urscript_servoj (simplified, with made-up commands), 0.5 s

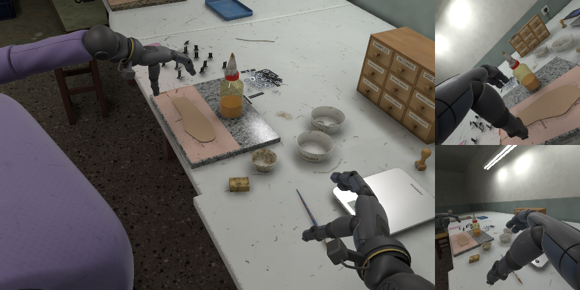R joints 37 24 11 113 78 -76 14, 574 -229 194, 5 81 -58, 92 19 35, 83, tips 17 -11 104, 26 92 107, 7 92 107. L joints 65 57 -45 108 41 -54 36, 668 302 138, 34 -6 -94, -92 17 -34, 83, tips 17 11 104, 26 -92 107, 7 -92 107. Torso joints 144. Camera 181 -433 666, 50 58 -64, 76 -65 0
right: servoj([0.6491, 0.4169, 0.1913, 1.9704, 1.3577, -1.3315, 0.2491])
right: rq_move(0)
right: set_thumb([0.017, -0.011, 0.104])
right: set_index([0.026, 0.092, 0.107])
right: set_middle([0.007, 0.092, 0.107])
left: servoj([1.1367, 1.0014, -0.7836, 1.8904, 0.7162, -0.9507, 0.6305])
left: rq_move(0)
left: set_thumb([0.017, 0.011, 0.104])
left: set_index([0.026, -0.092, 0.107])
left: set_middle([0.007, -0.092, 0.107])
set_torso([0.144])

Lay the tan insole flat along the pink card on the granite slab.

halt
